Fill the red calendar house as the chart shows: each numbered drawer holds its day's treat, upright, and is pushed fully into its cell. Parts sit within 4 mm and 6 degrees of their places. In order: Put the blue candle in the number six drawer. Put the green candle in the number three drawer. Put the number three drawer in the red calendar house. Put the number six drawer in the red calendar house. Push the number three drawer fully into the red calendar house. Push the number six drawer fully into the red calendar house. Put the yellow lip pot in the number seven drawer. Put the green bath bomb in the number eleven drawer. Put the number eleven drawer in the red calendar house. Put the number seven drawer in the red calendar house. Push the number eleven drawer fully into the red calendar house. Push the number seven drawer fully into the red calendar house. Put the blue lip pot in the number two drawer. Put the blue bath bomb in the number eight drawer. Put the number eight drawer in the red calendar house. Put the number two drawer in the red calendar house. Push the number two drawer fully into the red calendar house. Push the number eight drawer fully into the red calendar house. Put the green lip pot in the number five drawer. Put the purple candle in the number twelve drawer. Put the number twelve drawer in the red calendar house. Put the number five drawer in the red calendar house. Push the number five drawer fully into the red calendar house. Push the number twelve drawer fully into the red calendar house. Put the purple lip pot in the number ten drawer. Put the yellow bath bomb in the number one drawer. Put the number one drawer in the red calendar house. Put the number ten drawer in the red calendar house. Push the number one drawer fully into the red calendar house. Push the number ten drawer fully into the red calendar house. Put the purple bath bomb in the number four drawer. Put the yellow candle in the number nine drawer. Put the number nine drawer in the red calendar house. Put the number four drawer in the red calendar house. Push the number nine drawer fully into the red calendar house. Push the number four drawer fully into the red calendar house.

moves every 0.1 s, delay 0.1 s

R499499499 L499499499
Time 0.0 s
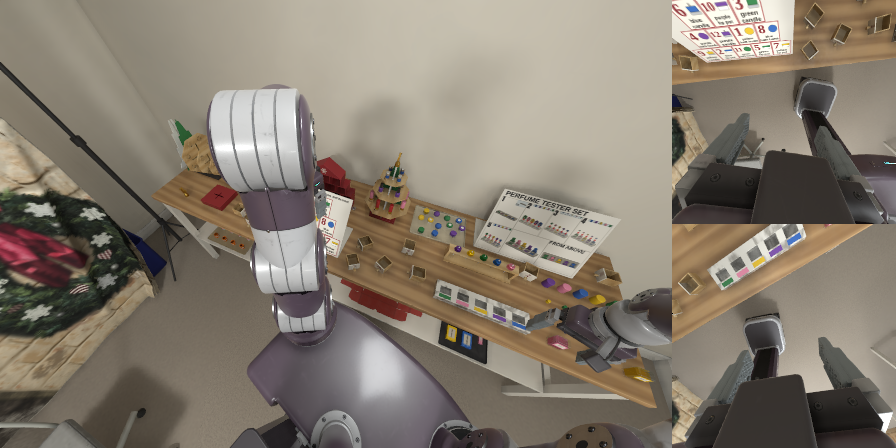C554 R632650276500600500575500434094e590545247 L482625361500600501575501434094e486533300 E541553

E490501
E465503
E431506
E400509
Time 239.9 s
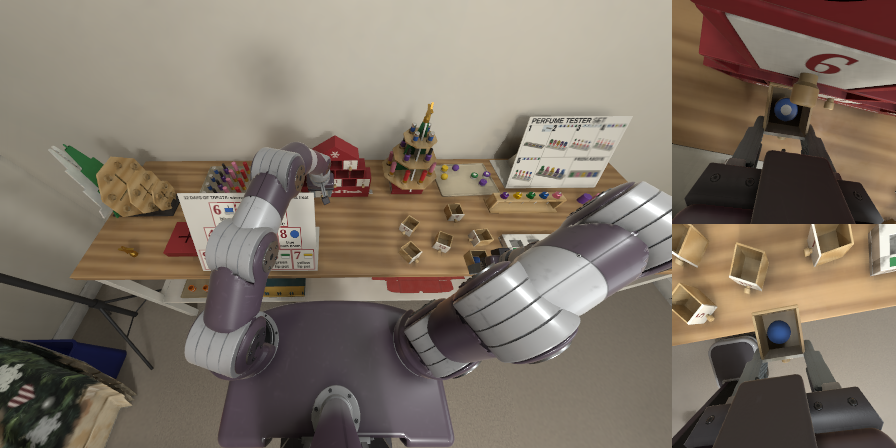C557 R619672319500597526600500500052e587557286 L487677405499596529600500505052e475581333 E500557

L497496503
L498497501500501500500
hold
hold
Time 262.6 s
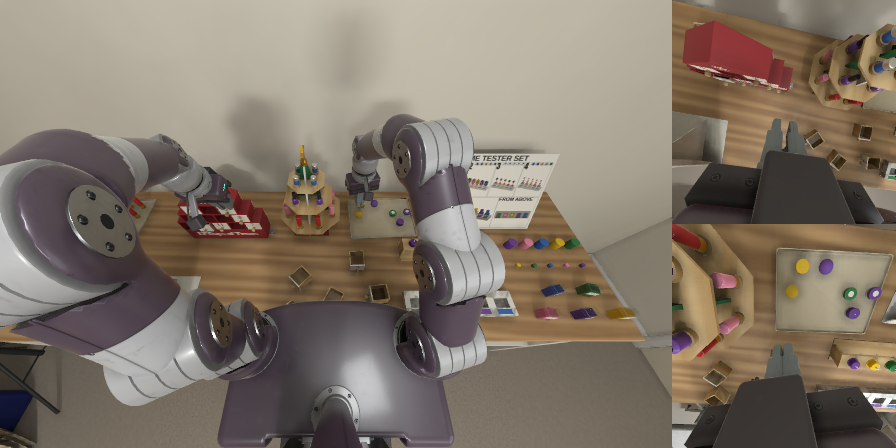C557 R523654372500600501596500526003e536555316 L430619344499594534600500501010e454533268 E500557

B525450501
B523454501
B521459501
B518465500
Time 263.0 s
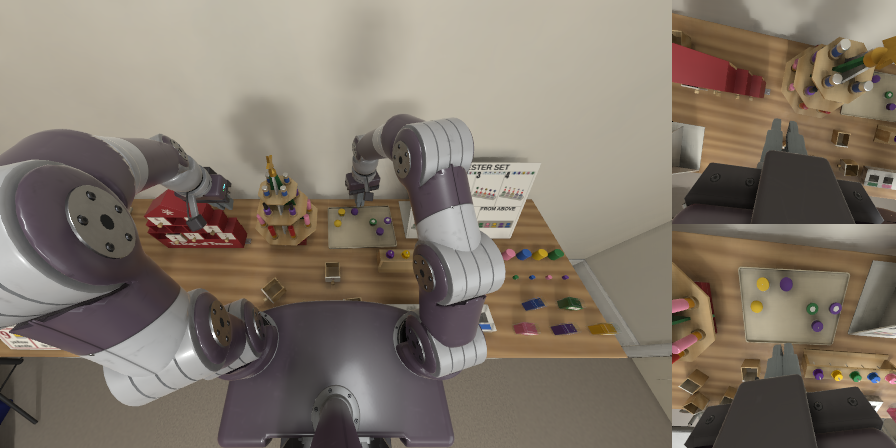C557 R523654372500600501596500526003e536555316 L430619344499594534600500501010e454533268 E500557

B515470500
B512476500
B509482500
B506489500
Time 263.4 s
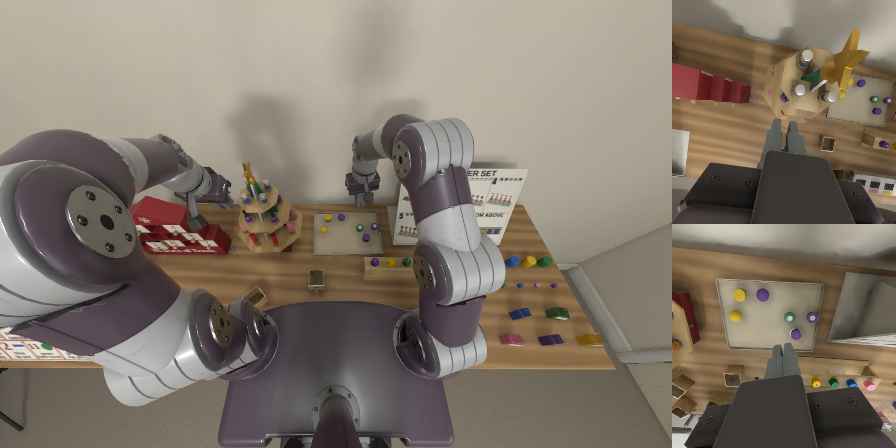C557 R523654372500600501596500526003e536555316 L429619344499594534600500501010e453533268 E500557

B502495500
hold
hold
hold
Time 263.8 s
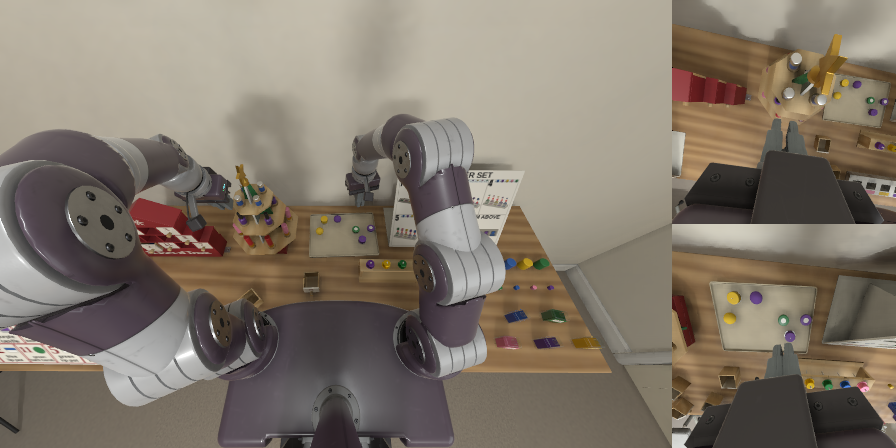C557 R523654372500600501596500526003e537555316 L430619344499594534600500501010e454533268 E500557

hold
hold
hold
hold
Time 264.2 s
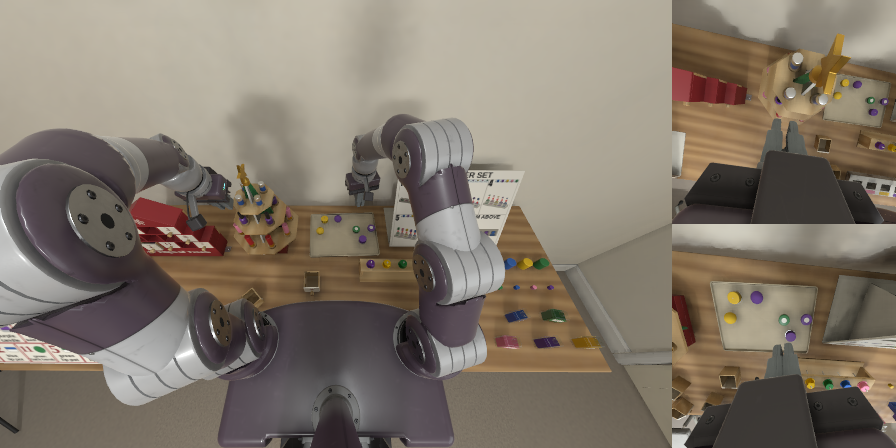C557 R523654372500600501596500526003e537555317 L430619345499594534600500501010e454533268 E500557

R501513498500500500540e500510502 Le501507497
R502528498
R503539497
R503543498
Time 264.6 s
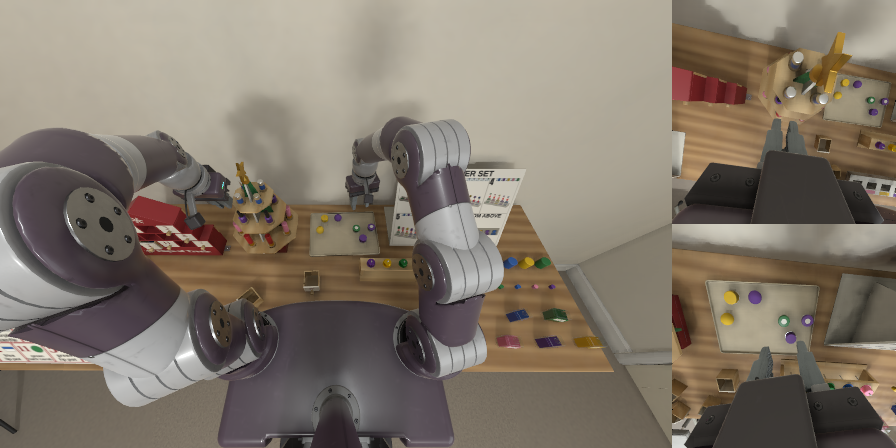C557 R524658372500600500596500526043e537557319 L430617345499594534600500501010e454533268 E500557

R503548497
R503547497500501500500
R503541497
R503533497
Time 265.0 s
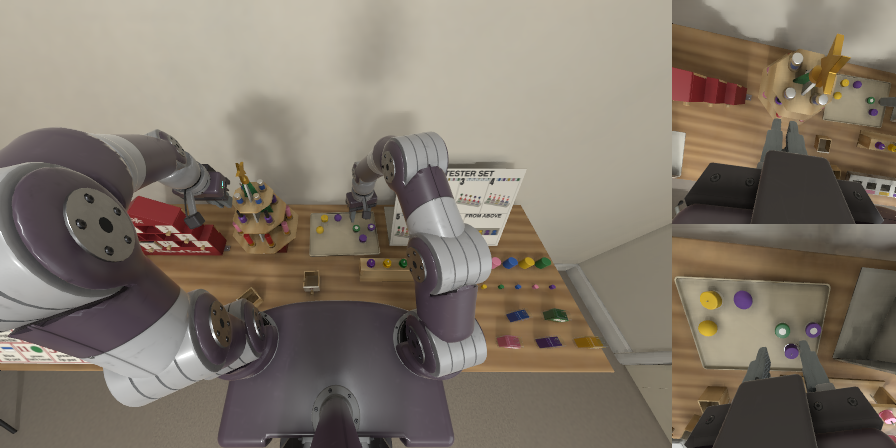C557 R525677371500600500597500526043e535568326 L430617345499594534600500501010e454533267 E500557

R502518498
hold
R500500499
hold
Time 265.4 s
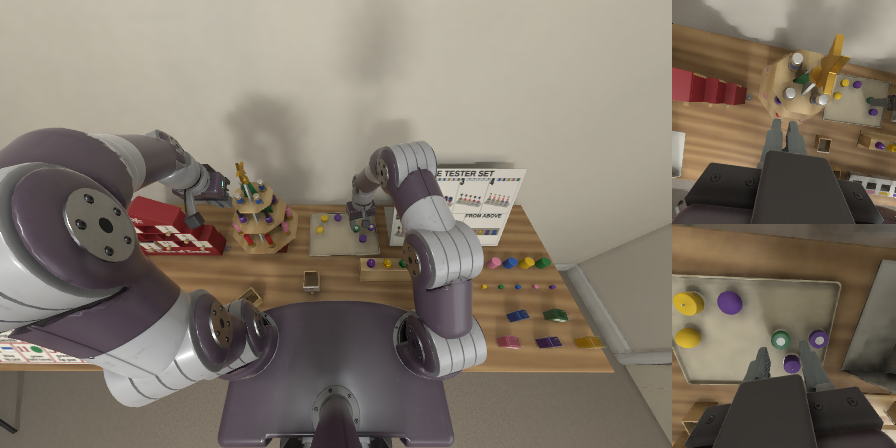C557 R525687371500600500597500525043e535573329 L430617344499594534600500501010e454533267 E500557

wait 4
R501499499
hold
R501499500
hold
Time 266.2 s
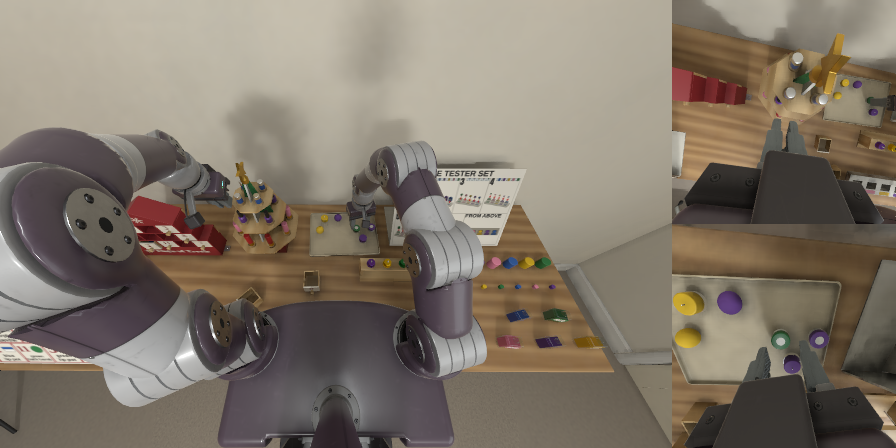C557 R525687371500600500597500525043e535574329 L430617345499594534600500501010e454533267 E500557

hold
R498507501
R496515502
R496518502500500501500
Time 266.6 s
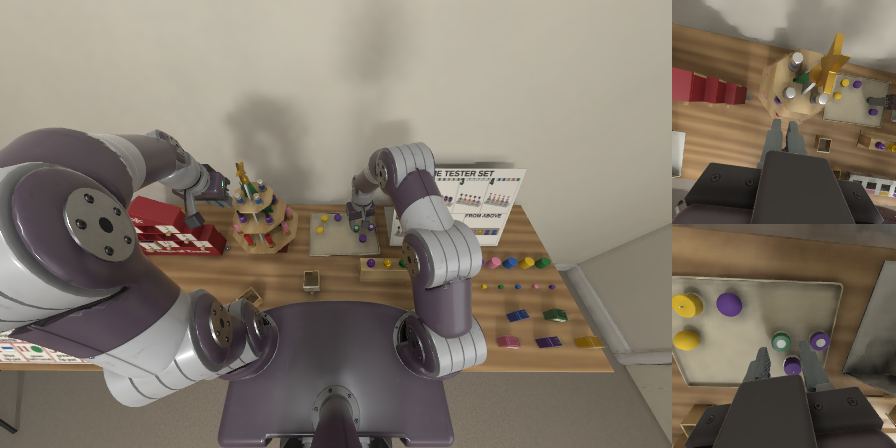C557 R525689371500600500597500525043e534575329 L430617345499594534600500501010e454533268 E500557

R498515500
R500509499
hold
hold
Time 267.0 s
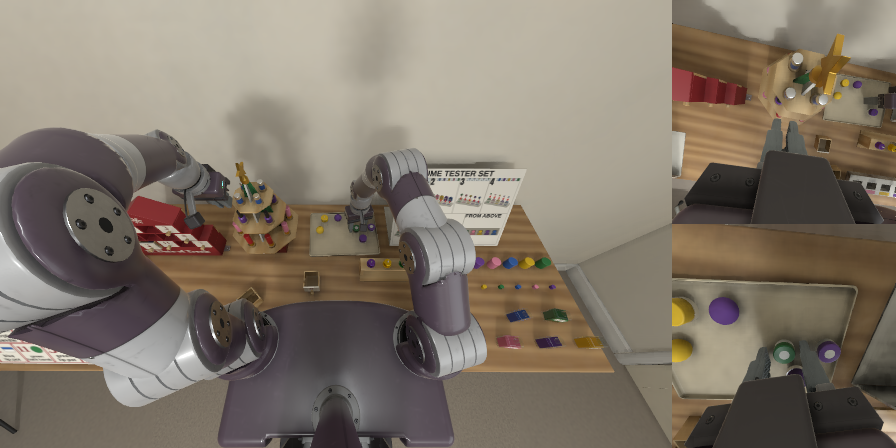C557 R524694372500600500597501525043e534580331 L430617344499594534600500501010e454533267 E500557

R500499499500500500460
R500499499500500500460
R500499500500500500462
hold
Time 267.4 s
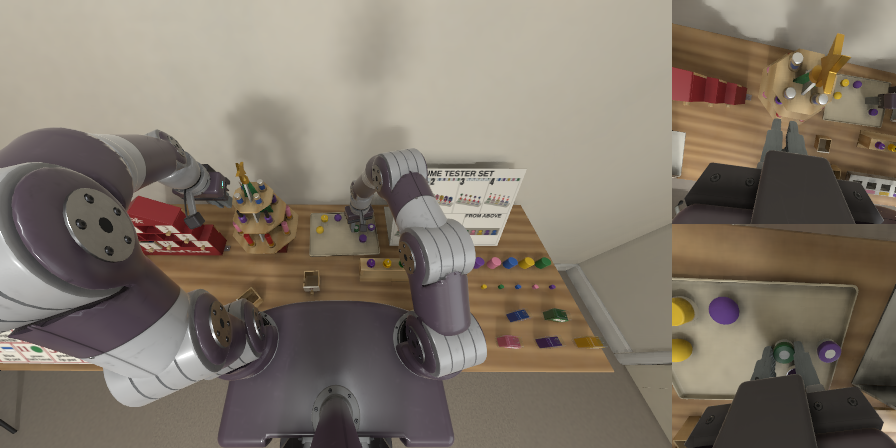C557 R524694372500600500597501525029e534580332 L430617344499594534600500501010e454533267 E500557

hold
hold
R501485498501500500500 L513492500499501500533
R501470498 L527485500498503500500
R501457498 L542486500497505501500
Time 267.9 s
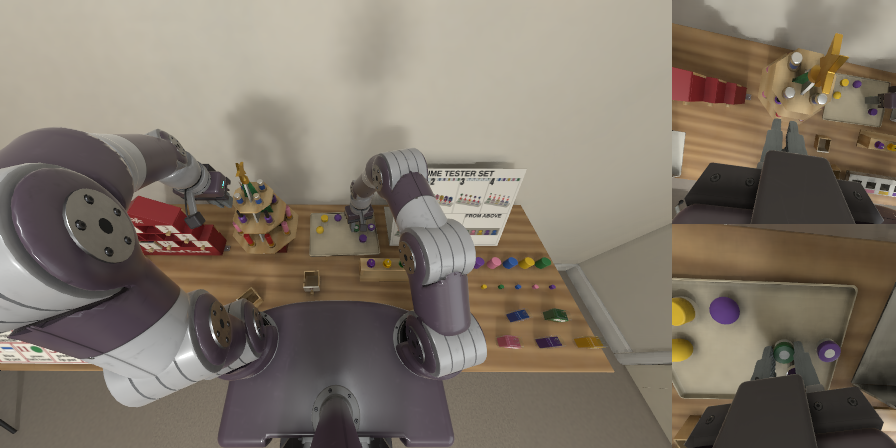C557 R524692372500600500597500525029e534578331 L431616344500594533600500501019e455532267 E500557

R502452498 L552493501497506501500
R504448498 L558496503496507500500
R509448497 L559497503496507499500
R522455493499502499500 L558498502496507499500
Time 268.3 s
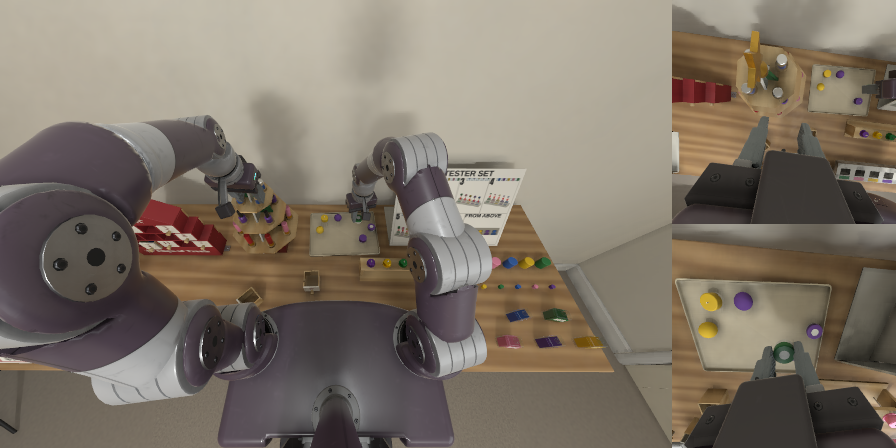C557 R525673372499600501597500525029e536565324 L451613346500596529600502493043e456532265 E500557

R534463491499503499500 L558498502496507499500
R543471488499504500500 L559499502496507499500
R548477487499505500500 L559503503496507500500
R549479487499505499500 L556511504495508500500
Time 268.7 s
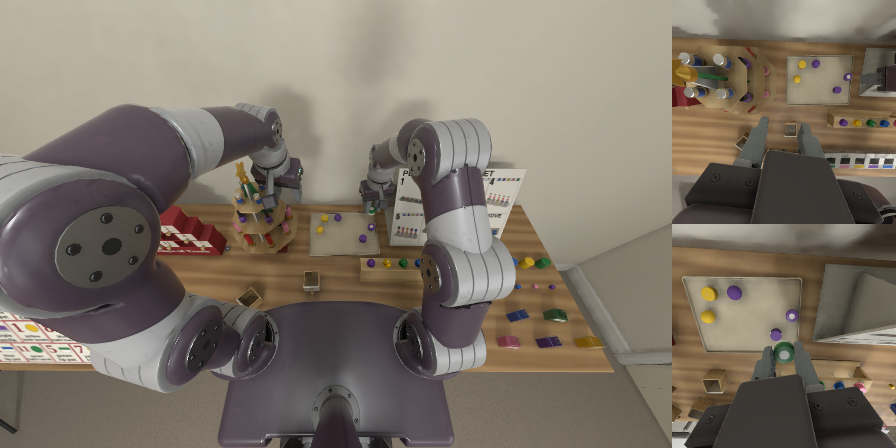C557 R537657368499600501598500522029e544554315 L475612348502597523599501483043e458532271 E500557

R549481488500505499500 L553519506495508500500
R551487488500507499500 L549528508495509500500
R551495490499510499500 L544535509495509500500
R543506493499511499500 L540540509495508500500
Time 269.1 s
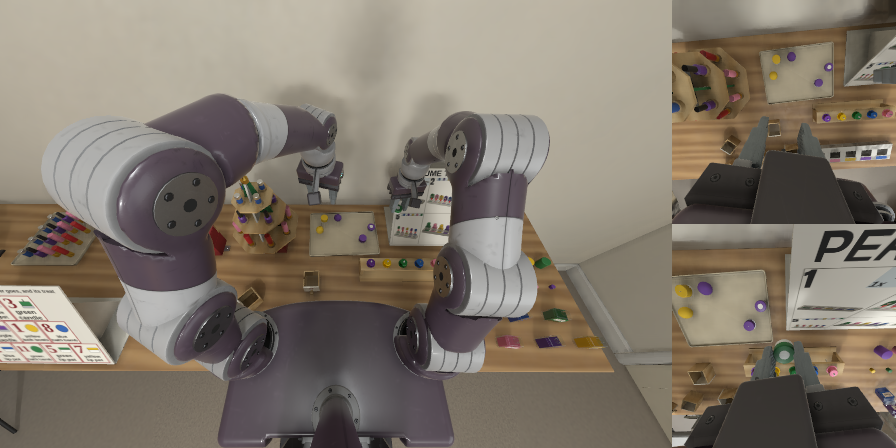C557 R554651364499600501599501516029e553548309 L494618350502599516597502474043e467536285 E500557

R531513496500510499500 L536542510496508500500
R516511498500506499500 L535544510496508501500
L534544510496508501500
R500499499e500502501 L532545509496508500500e531530532
